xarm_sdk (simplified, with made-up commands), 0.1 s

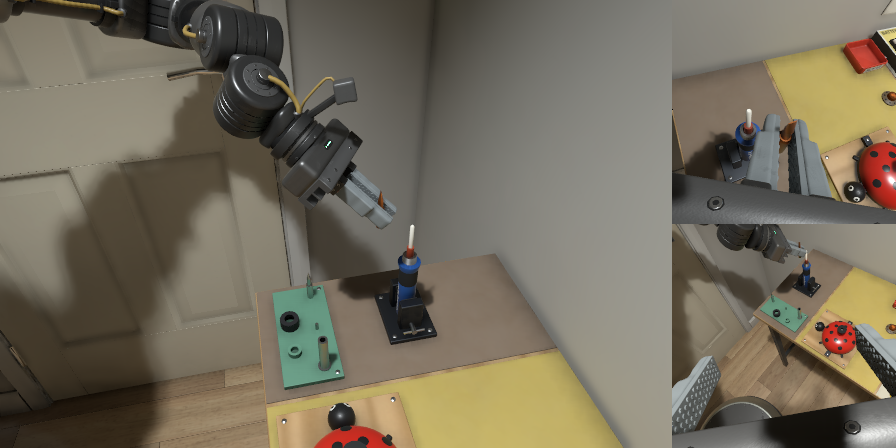R 396 -15 500, 24 73 -64, 96 -26 6, 110. L 589 379 213, 78 -5 -62, -6 -100 0, 9. Camera 682 -83 586, -24 73 -64, 96 29 -3
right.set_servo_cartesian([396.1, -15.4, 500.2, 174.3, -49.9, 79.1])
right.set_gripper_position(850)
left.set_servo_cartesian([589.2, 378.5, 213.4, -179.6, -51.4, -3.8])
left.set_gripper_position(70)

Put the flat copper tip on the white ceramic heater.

right.set_servo_cartesian([396.3, -15.6, 500.1, 174.3, -49.9, 79.1])
left.set_servo_cartesian([596.4, 384.3, 213.2, -179.5, -51.4, -3.8])
left.set_gripper_position(0)
